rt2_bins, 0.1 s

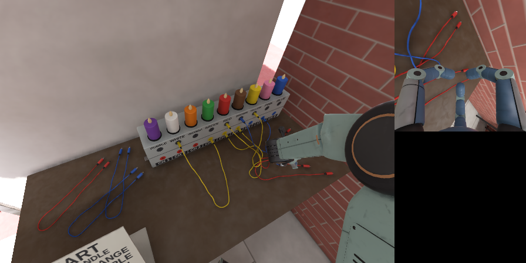R 572 75 108, 65 -35 -67, -16 -93 33, 24, tips 0 -20 133, 17 10 133, -17 10 133. Base. Head 30 51. Camera 39 249 714, 54 32 -78, 51 -86 0

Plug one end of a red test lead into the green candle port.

0 130 119 123 130 135 109 212 128 128 128 128 128 128 128 128 128 128 128 128 128 128
